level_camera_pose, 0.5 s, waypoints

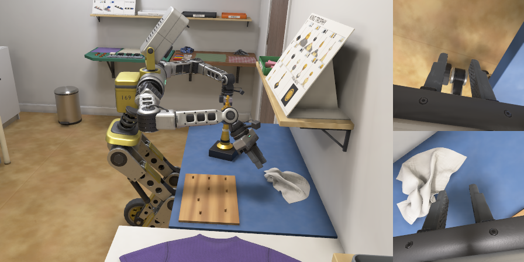R 252 630 1146, 59 75 -30, -46 0 -89, 33. L 189 739 1906, 0 100 0, 2 0 -100, 33. Base. Camera 751, 1 41 91, 100 -2 0
R563657536559575470454500411033 L547685727500600500502500400033 B500500500

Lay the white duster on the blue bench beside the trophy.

R589675524559574469454500411033
